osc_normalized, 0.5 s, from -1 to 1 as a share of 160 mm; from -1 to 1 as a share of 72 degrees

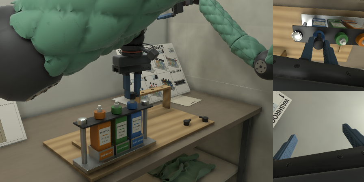R 937 -289 467, 60 76 -25, -18 44 88, 110. L 611 185 197, 0 0 -100, 20 98 0, 24. Base. Camera 7 753 444, 69 -67 -28, -70 -72 0

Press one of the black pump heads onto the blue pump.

[-0.002, -0.002, 0.001, 0.000, 0.000, 0.000, -1.00, -0.002, -0.002, -0.078, 0.000, 0.000, 0.000, 1.00, 0.000, 0.000, 0.000]
